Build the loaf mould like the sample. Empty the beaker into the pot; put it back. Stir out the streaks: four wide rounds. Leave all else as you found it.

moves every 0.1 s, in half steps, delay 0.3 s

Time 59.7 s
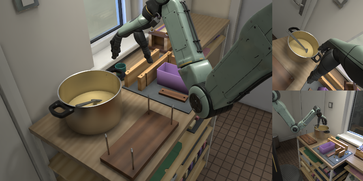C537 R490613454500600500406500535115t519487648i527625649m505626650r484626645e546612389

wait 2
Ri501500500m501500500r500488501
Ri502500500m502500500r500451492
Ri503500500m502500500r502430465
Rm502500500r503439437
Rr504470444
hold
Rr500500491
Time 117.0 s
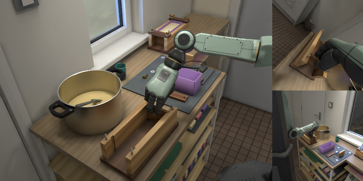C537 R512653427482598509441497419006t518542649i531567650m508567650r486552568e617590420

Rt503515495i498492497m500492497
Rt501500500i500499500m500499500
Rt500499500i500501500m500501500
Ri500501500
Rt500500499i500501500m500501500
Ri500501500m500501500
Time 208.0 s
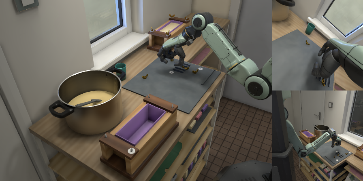C537 R535659515500600499416501554018t522531629i523582630m508553589r486548580e611640442

R500522502
R500514500
R500506500
hold
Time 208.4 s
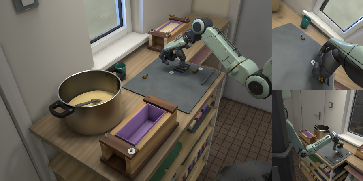C537 R537666521500600499419501558018t522531629i523582630m508553589r486548580e612640443

hold
hold
R498510500
R498522502
R500530502
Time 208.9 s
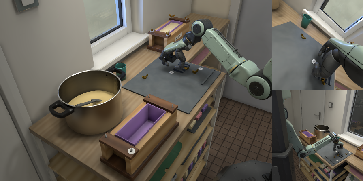C537 R537667521500600500418500558018t522531629i523582630m508553589r486548580e612640443

R500532502
R500528500
R500518500
R500508500
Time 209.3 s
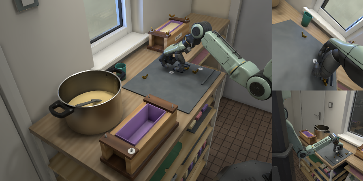C537 R537671521500600500418500558018t522531629i523582630m508553589r486548580e613640442

hold
Rt500502500i500499501
Rt500505500i500496501
hold
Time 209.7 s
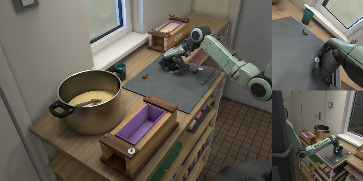C537 R537675521500600500418500558018t522531629i523582630m508553589r486548580e614641441

R502504498i500495500
Rt500502500i501495500
Ri501495500
Rt500501500i501495500
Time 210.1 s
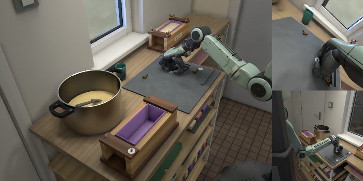C537 R537675521500600500418500558012t522535629i523580630m508553589r486548580e614641441

Rt500502500i500495501
Rt500503500
Rt500503500i500496501
Rt500503500i501495500
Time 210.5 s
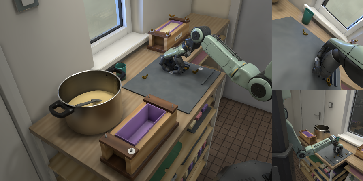C537 R537675521500600500419500558008t522537629i524575630m508553589r486548580e614641441

Rt500499500i500497500
Rt500500499i500498499r500500499
Rt500502498i500496498m500500496r500500496
Ri501497498
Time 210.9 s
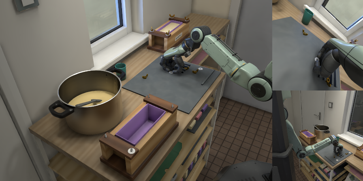C537 R537675521500600500419500558005t522539629i524572631m508553589r486548580e614641441

Rt501504498i501496499m500500496r500500496
Rm500500496r500500497
Rm500500496r500500497
Rm500500496r500501497
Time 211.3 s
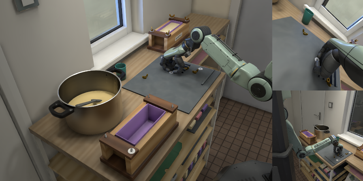C537 R537675521500600500419500558005t522538629i524572630m508553586r487548576e614641441

Rm500500496r500501497
R502502498
R499492496m500501497r500501498
R496478491
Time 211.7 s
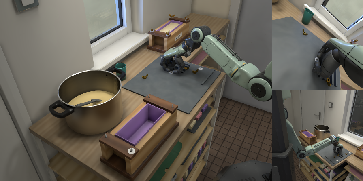C537 R537675521500600500419500558005t522538629i524572631m508553581r486549572e614641441

R485460472
R474446450t500503499i500497498m500500501
R468440435500502500500m500499502r500500501
R463438430m500499503r500500502
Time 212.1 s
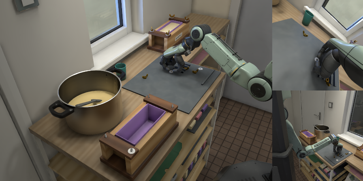C537 R536672520500600500419500558006t523538629i524571631m508554578r486550570e613641441

R462436428
R462436428t501504498i501496498m500500501
R462436428m500501499r500500499
R461438424m500501498
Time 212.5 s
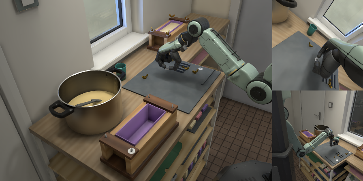C537 R529659505500600501419500559005t522538629i524571631m508553580r486550571e611641438

R463446419r500501498
R466456413
R471468408
R474478403
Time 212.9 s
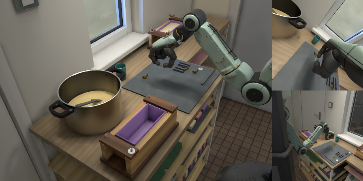C537 R520645489500600501419499559006t523538629i524571631m508554579r486550571e605640435

R476488401
R479496398
R479500398
R479500398498502500500
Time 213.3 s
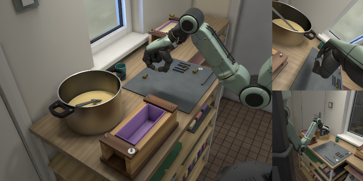C537 R514638468500600501419500559006t523538629i524571631m508554578r486551570e599639430

R474500401
R466500403
R458500406
R451500411
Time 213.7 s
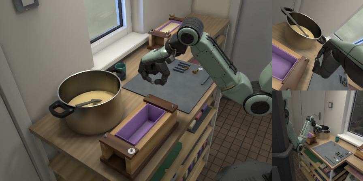C537 R509638445500600500420500560006t523538629i524571631m508554578r486551570e598640421

R440500416
R434500419
R433500423
R431498425
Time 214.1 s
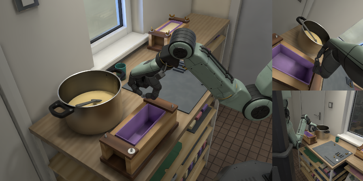C537 R499638425500600500420500560006t523538629i524571631m508554578r486551570e592638413

R429498424
R431500423
R436500430
R446502441
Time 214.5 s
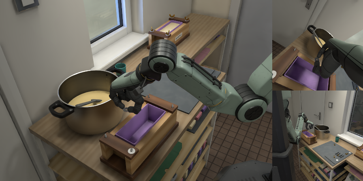C537 R483638408500600500420500560006t523538629i524571631m508554578r486551570e581631406

R462508460
R478514478
R491518494
R498518498t500504499
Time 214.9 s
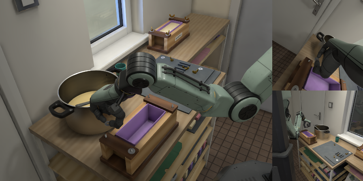C537 R470639393501600500420500560006t523538629i524571631m508554578r486551570e571623398

R500512500500502500500t500503499i500497499m500500501r500499501
Rm500499502r500499502
Rm500499503
Rr500499502
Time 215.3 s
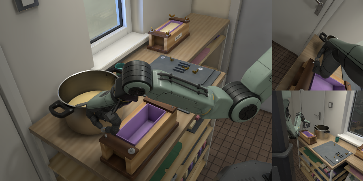C537 R468642391500600500420500560006t523538629i524571631m508554578r486551570e570622397

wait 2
R500502500
R500506500500498500500
R502508500
R502508500
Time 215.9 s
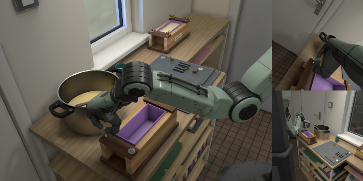C537 R468643391500600500420500560005t522538629i524571631m508553581r486549572e570622397

R502508498
R500510498
R500512500
R500512500
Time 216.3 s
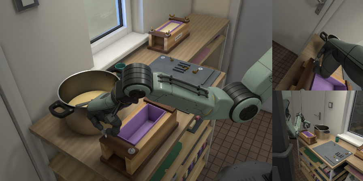C537 R469644391500600500420500560005t522538629i524571631m508553581r486549572e571623397

R500510500
R500510500
R500512500
R500512500
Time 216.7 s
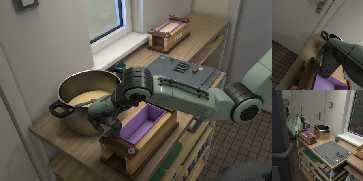C537 R469647391500600500420500560005t522538629i524571631m508553581r486549572e572624397

R500508500
R500504500
hold
hold
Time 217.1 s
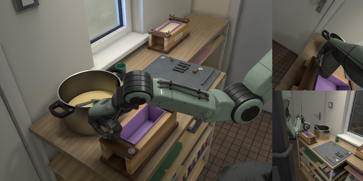C537 R469649391500600500420500560005t522538629i524571631m508553581r486549572e572624397

Rt500502499i500498499
Rt500501500i500499500
Rt500499500i500501500
hold
Rt500498500i500502500
Rt500498500i500502500
Rt500495500i499506500m500500504r500499504
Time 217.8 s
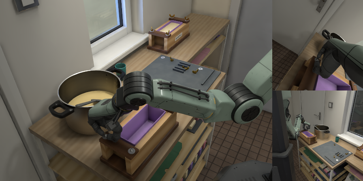C537 R469650391500600500420500560005t522537629i524571631m508553581r486549572e572624397

Rt500495500i499507499m500500506r500499505
Rt500497500m500500506r500499505
Ri500503500m500500504r500500504
Rt500501500
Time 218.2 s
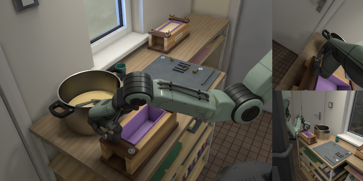C537 R469650391500600500420500560011t522534629i524576631m508552583r487549574e573624397

Rm500500502
R500496500m500500501
R500484502
R505474505t500498500i499502500
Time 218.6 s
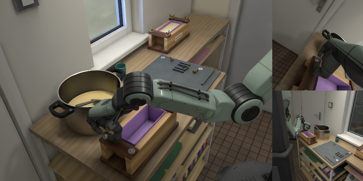C537 R469650391500600500420500560015t522532629i523580631m508552589r487548579e572624397

R515472517500502500500
R527474536500506500500
R543480559500510500500
R557488575500512500500
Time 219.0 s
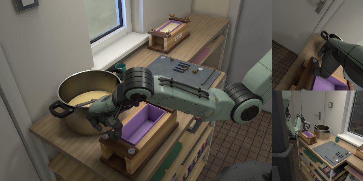C537 R469646392500600500420500560016t522532629i523581631m508552589r486548579e572624397

R564490580500512500500
R564488582500512498500
R564488582500514498500
R564490582502514498500
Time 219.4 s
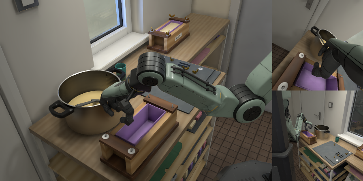C537 R480642405499600500425500566017t522531629i523582631m508552589r486548580e577628402

R564490584502514498500
R564492584502514498500
R564494582500512498500
R564496584500512498500
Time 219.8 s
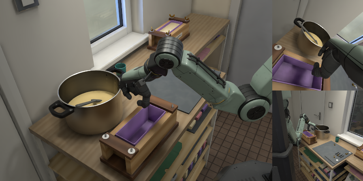C537 R492639421499600500431500572017t522531629i523582631m508552589r486548580e585634409

R564498584502514498500
R564500584502514500500
R564500584502514500500
R564500584502514498500
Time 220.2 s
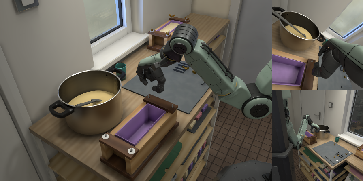C537 R508638442500600499439500579017t522531629i523582631m508552589r486548580e593638416

R564500582502514498500
R564502582502514498500
R564502582502512500500
R564504582500512500500
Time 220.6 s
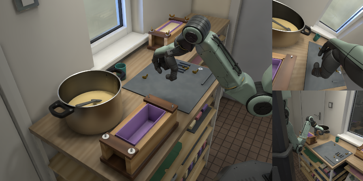C537 R521638458499600500446500584017t522531629i523582631m508552589r486548580e601641421

R564508582500514498500
R562514582502514498500
R562524580502514500500
R561532578502514500500
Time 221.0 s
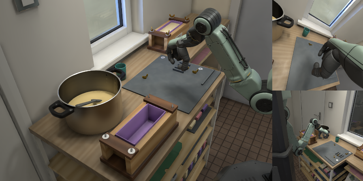C537 R537638478499600499456501590017t522531629i523582631m508552589r486548580e608642426

R561538576502514500500
R559542575502514500500
R557544575502514500500
R557546575502514500500
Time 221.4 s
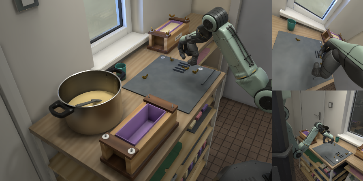C537 R551644496500600499465501594017t522531629i523582631m508552589r486548580e615644429

R556546573502514500500
R556544571502512500500
R549540564502510500500
R538536552504510499500
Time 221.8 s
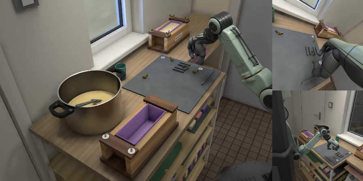C537 R564654512500600499475501597017t522531629i523582631m508552589r486548580e621645429

R524530532
R511526514502504500500
R503522506
R500518502
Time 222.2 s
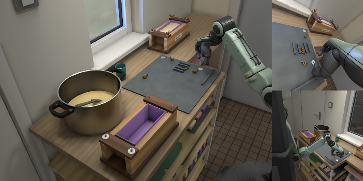C537 R574662525500600499483500599017t522531629i523582631m508552589r486548580e623645431

R500510500
hold
hold
hold
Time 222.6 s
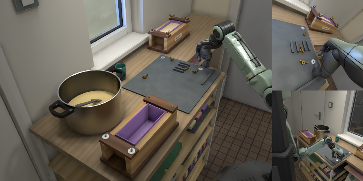C537 R575667526500600500484500599017t522531629i523582631m508552589r486548580e625645430

hold
R500512500
R500524502
R500530502
R500532502
R500528500
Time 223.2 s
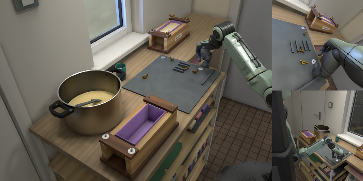C537 R575668526500600500484500599017t522531629i523582631m508552589r486548580e625645429

R500518500
R500510500
hold
hold
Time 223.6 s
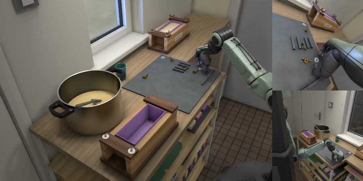C537 R575674526500600500484500599017t522531629i523582631m508552589r486548580e626645427

Rt500502500i500499501
R500504498t500505500i500496501
hold
Ri501495501
Rt500502500i501495500
Ri501495500
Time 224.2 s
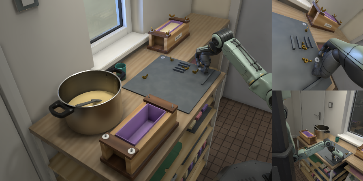C537 R575675527499600501484499599015t522532629i523581630m508552589r486548580e626645427

Rt500501500i500495500
Rt500502500i500495500
Rt500503500
Ri501496501
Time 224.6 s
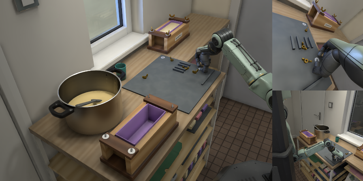C537 R575675527499600501484499599009t522536629i524577630m508552589r486548580e626645427

Rt500503500i500496501
Rt500503500i500495501
Rt500500499i500499499
Rt501502498i501497498m500500497r500500498
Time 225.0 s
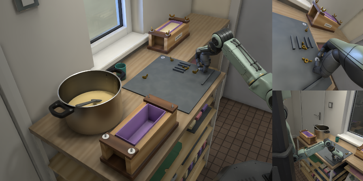C537 R575675527499600500484499599005t522538629i524573630m508552589r486548580e626645427

Rm500500496r500500496
Rt501504498i501496499
Rm500500496r500500496
Rm500500496r500500497
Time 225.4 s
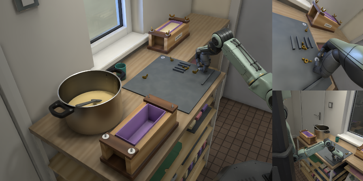C537 R575675527499600500484499599005t522538629i524572630m508552589r486548579e626645427

Rm500500496r500500497
Rm500500496r500501497
R500502498
R499492496500498498500m500501497r500501497
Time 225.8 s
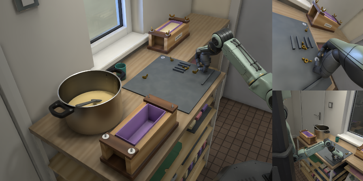C537 R575675527499600500484499599005t522538629i524572630m508553583r487549574e626645427

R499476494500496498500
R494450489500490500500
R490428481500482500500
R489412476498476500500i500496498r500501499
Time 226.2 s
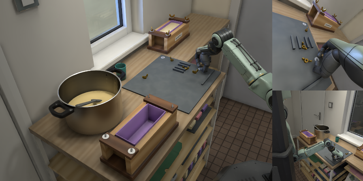C537 R575675526500600500483500599005t522538629i524572631m508553579r486550571e626645427

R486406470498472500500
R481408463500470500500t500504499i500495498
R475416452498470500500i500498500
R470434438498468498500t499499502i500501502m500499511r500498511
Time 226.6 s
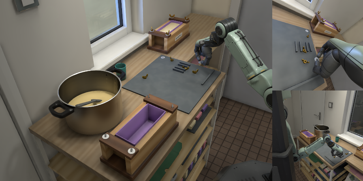C537 R573660523500600500472500596005t522538629i524572631m508554578r486550569e624645430

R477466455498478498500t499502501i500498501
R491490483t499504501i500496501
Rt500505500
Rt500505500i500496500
